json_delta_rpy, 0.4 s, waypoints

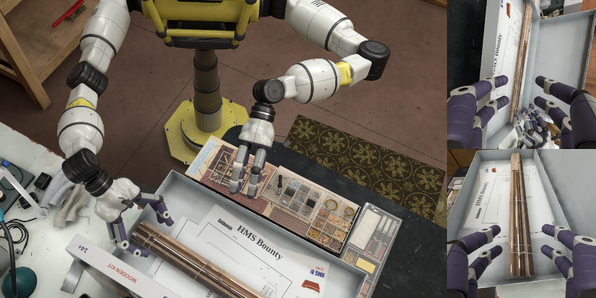R 1085 -92 282, 36 58 -73, 85 -53 0, 102, tips 29 -64 235, 29 64 235, -29 65 234, -29 -65 234. L 942 210 365, 86 -20 -47, 46 -11 88, 67, tips 29 46 234, 29 -46 234, -29 -46 235, -29 47 234. Camera 1586 178 1766, -49 -3 -87, -5 100 0

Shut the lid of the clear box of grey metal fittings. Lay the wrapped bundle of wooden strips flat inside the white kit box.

{"right": {"position": {"x": -42.7, "y": -1.7, "z": 43.8}, "rotation": {"roll": -0.1, "pitch": 0.1, "yaw": 0.0}, "thumb": {"thumb_x": 0.0, "thumb_y": -0.4, "thumb_z": 0.0}, "index": {"index_x": 0.0, "index_y": 0.4, "index_z": 0.0}, "middle": {"middle_x": 0.0, "middle_y": 0.5, "middle_z": 0.0}, "ring": {"ring_x": 0.0, "ring_y": -0.5, "ring_z": 0.0}}, "left": {"position": {"x": 0.0, "y": -0.2, "z": 0.0}, "thumb": {"thumb_x": 0.0, "thumb_y": 0.6, "thumb_z": -0.1}, "index": {"index_x": 0.0, "index_y": 0.1, "index_z": 0.0}, "middle": {"middle_x": 0.0, "middle_y": 0.1, "middle_z": 0.1}, "ring": {"ring_x": 0.0, "ring_y": 0.5, "ring_z": -0.1}}}
